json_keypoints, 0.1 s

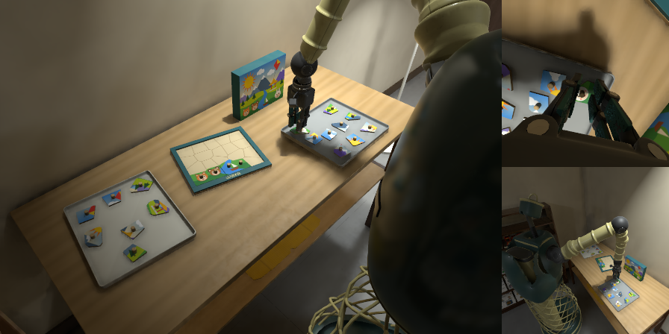R 425 -606 62, 0 1 -100, 88 -48 -1, 23. Base. Camera 307 461 859, 19 -69 -69, -96 -27 0
{"arm": {"points": [424.9, -606.8, 182.0, 405.8, -595.6, 62.1, 443.3, -616.4, 61.8]}, "base": [0.0, 0.0, 0.000]}

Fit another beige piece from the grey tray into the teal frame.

{"arm": {"points": [420.1, -612.5, 178.1, 400.7, -603.0, 58.1, 439.2, -622.1, 58.1]}, "base": [0.2, 0.0, -0.001]}
